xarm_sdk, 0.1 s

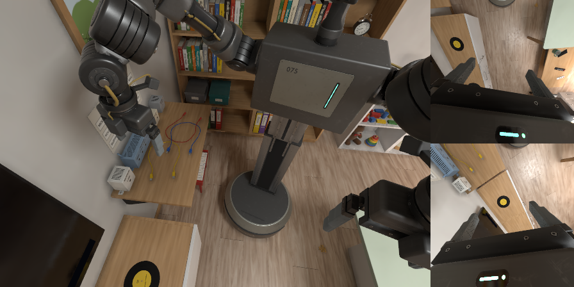R 549 -351 568, 1 0 -100, -1 100 0, 110. L 589 143 636, 0 0 -100, 0 100 0, 110. Base. Camera 754 -43 969, -56 -26 -79, -42 91 0
right.set_servo_cartesian([548.9, -351.2, 567.9, -179.9, 0.4, -179.4])
right.set_gripper_position(850)
left.set_servo_cartesian([589.4, 143.1, 635.9, 180.0, -0.1, 180.0])
left.set_gripper_position(850)
base.move(0.0, 0.0, 0.0)

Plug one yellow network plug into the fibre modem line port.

right.set_servo_cartesian([564.9, -347.5, 555.7, -178.4, 2.1, -174.9])
left.set_servo_cartesian([589.6, 142.8, 636.0, 180.0, -0.1, 180.0])
base.move(0.1, 0.0, 0.0)
